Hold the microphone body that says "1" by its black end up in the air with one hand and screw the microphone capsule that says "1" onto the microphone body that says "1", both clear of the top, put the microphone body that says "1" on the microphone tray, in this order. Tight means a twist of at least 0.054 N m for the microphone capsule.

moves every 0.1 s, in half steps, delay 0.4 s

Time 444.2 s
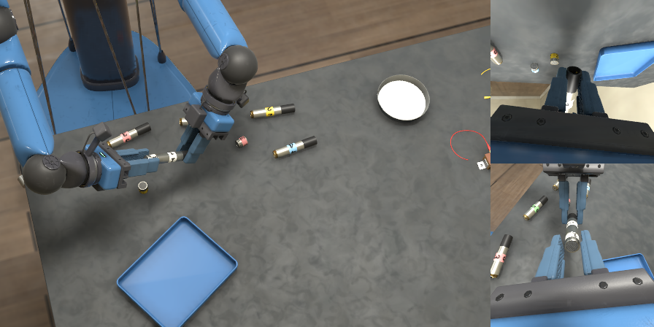C564 R466849418576553538563456436027e390811469 L482862426456576452555480419019e477828528

R500500500417442457500
R500500500417444459500
R500500500419444458500
R500500500419442458500
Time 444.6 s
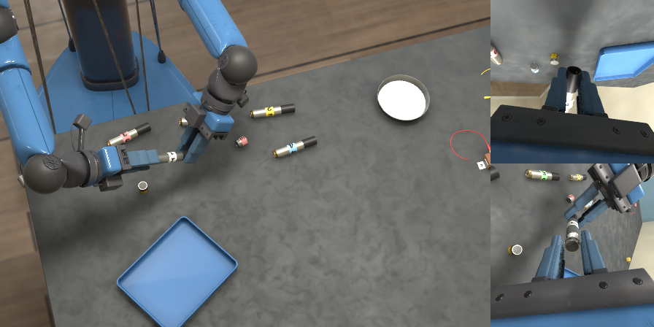C564 R466849419575553539551415516027e390811469 L482862426456576452555480419019e477828528

R498498501417442459500
R498498501417444457500
R500500500417444457500
R500500500417444459500
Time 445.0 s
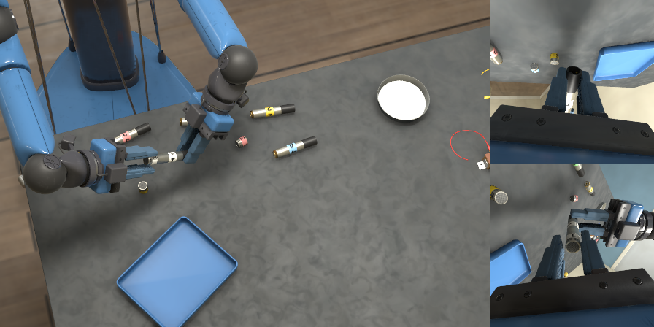C564 R466850418576553538510432573027e390811469 L482862426456576452555480419019e477828528

R501498502417442459500
R501500502417442459500
R500500500419444458500
R500500500419442458500
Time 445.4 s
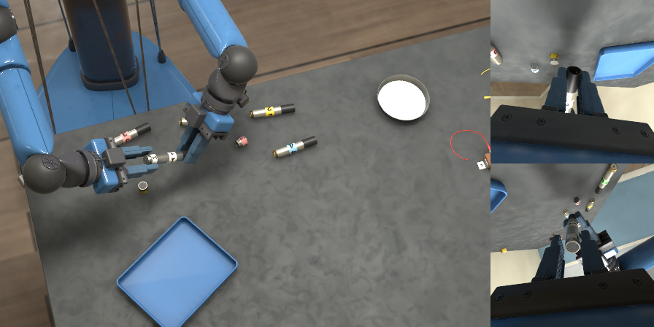C564 R466849418576553538460493591027e389811469 L482862426456576452555480419019e477828528

R500498500417442459500
R500498500436456467500
R498500501470480485500
R498500501492496497500
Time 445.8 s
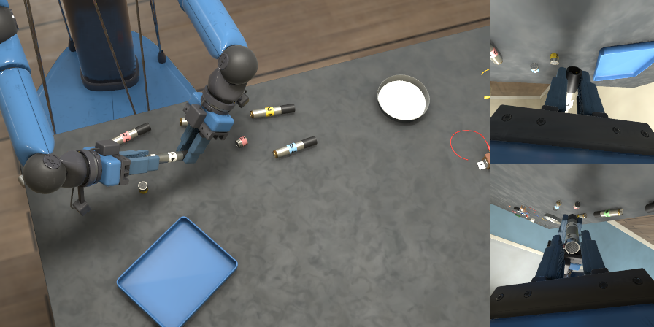C564 R466849419576553538435557550027e390811469 L482862426456576452555480419019e477828528

hold
hold
R500500500500500500486
hold
